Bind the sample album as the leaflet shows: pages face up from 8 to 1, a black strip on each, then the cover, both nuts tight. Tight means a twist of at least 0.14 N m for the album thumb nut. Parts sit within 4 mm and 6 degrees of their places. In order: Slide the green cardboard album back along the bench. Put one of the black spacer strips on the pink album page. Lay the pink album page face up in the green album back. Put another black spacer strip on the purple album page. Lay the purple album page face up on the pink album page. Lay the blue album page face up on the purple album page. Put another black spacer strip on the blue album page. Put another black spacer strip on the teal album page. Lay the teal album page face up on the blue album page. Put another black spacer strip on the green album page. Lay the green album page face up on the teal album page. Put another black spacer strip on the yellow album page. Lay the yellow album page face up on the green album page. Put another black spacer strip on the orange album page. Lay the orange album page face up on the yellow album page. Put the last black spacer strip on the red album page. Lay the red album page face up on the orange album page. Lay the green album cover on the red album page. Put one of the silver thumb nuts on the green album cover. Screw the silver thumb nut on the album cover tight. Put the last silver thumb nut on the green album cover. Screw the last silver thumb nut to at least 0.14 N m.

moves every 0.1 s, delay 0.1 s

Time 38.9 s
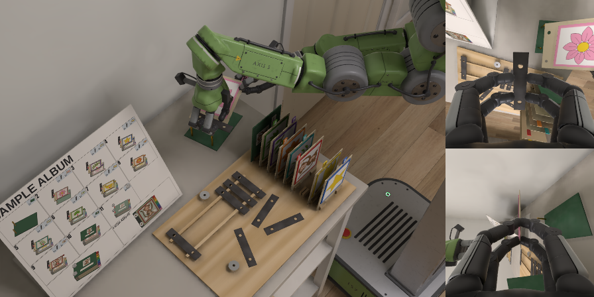C553 R507771504406522475515595527000t519497644i518506646m482506645r482495645e641736520 L488758458500600500548500588016t518517630i518484630m482484630r482517630e563713456

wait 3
Ri500457463m500459466r500540467
Rt500527479m500460466
Rt500526479i500458463
Ri500459464m500461467r500539467
Rt499525480i500460464
Rt499525480i500461465m500462467r500538467
Rt500524481i500462466
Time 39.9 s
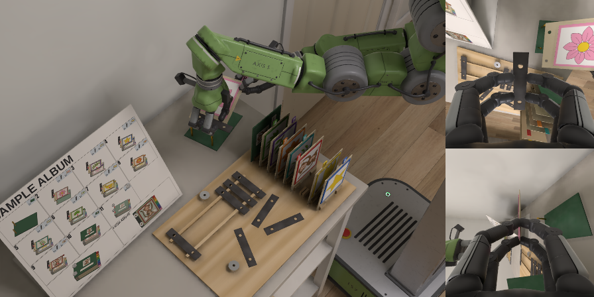C553 R507771504406522475515595527000t518496643i518505645m482506645r482495644e641736520 L488758458500600500548500588016t518517630i518484630m482484630r482517630e563713456

Rt500523481i500463467r500537468
Ri500464467m500463468
Rt500522482r500536469
R501500500t500518486i500469475m500468474r500532474 L502500500
R502505500t500512491i500476483m500475482r500525482e499506500 L502505500e499507500
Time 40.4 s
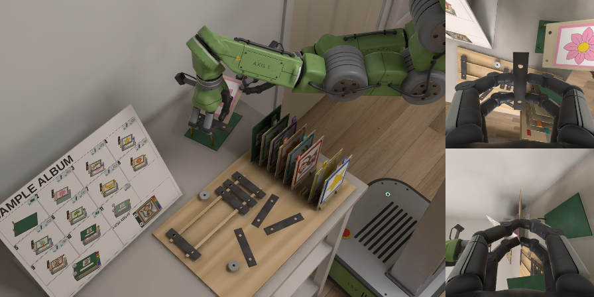C553 R507771504406522475515595527000t519496641i518504643m482505643r482494643e641736520 L488758458500600500548500588016t518517630i518484630m482484630r482517630e563714456

R502498500t500507496i500484491m500483490r500517490e499499500 L502498500e499500500
Rt500502499i500493497m500492496r500508496e499497500 L501495500
Rt500496503i500502503m500502501r500499501
Rt500495502i500505503m500504501r500497501
Rm500503501r500498501
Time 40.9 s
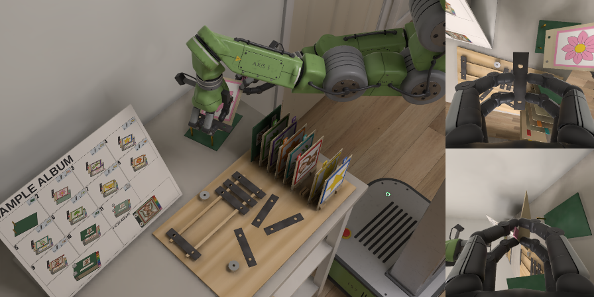C553 R508771504406522475515595527000t519491643i518506645m482508644r482491644e641736520 L488758458500600500548500588016t518517630i518484630m482484630r482517630e563714456

Rt500502500i500498500m500498500r500503499
Rt500517493i500477487m500478489r500522488
Rt500528484i500462471m500463474r500537474
Rt499529481i500461467m500460468r500539469
Rt499528482i500461468m500461469r500538471
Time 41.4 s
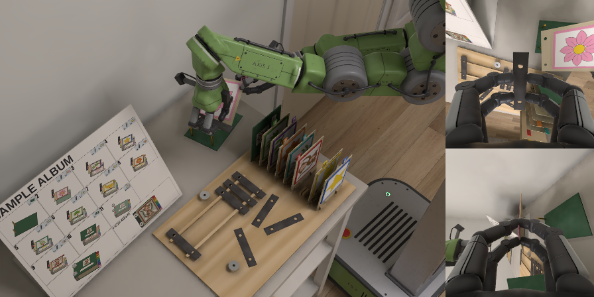C553 R507771504406522475515595527000t519495642i518504644m482506643r482495643e641736520 L488758458500600500548500588016t518517630i518484630m482484630r482517630e563714456

Rm500461470r500538471
Rt500527483i500460468m500460470
Rt500527483i500459467
Rr500539471
Rt500528482i500458466m500460469r500539470
R501498501 L500498501
R499496502 L498496503
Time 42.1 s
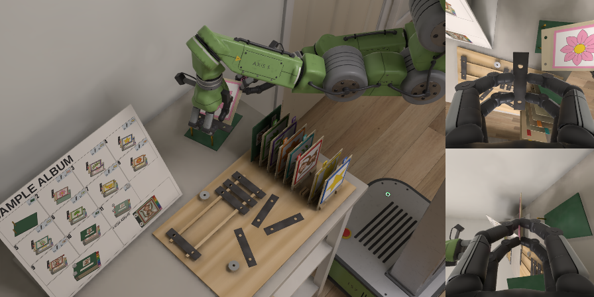C553 R508771504406522475515595527000t518497643i518505645m482506644r482495643e641736520 L488758458500600500548500588016t518517630i518484630m482484630r482517630e563714456

R496493504500501501500i500456465m500459468 L494494507
R492489506501503502500r500540470 L488491511
R488486509501504502500t500528481 L482488515
R485483512501504502500 L478485518
R483480514501504503500r500539469 L475483521
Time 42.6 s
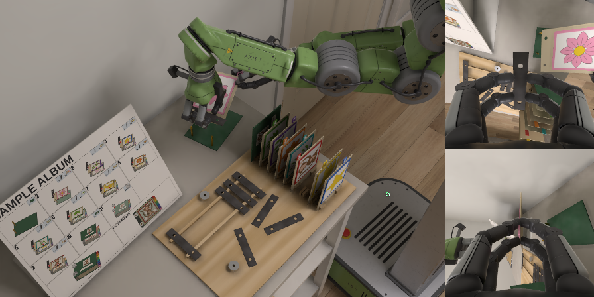C553 R504767507405521478514595528000t519497643i518506646m482507644r482496644e639734521 L482755462500600500548500588016t518517630i518484630m482484630r482517630e557710458

R483479514501505503500i500456464m500458468 L475482522
R484480513501505503500 L476482522
R487482511501504503500 L479484519
R490486509501503502500 L484487515
R493489507501503501500 L489490511e485493506
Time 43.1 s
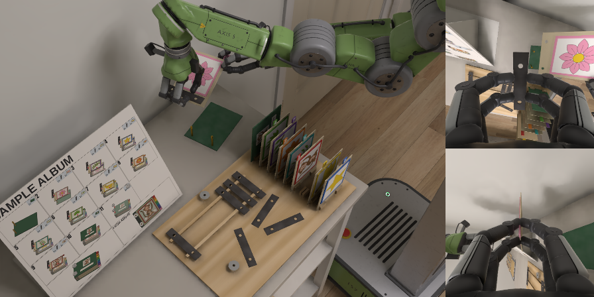C553 R495758514402516486512595528000t519497643i518506646m482507645r482496644e632730522 L469747473501600500548500588016t518517630i518484630m482484630r482517630e544699463

R497493504m500458467 L494493506
R500496501
R501498500500500501500
L502499500
hold
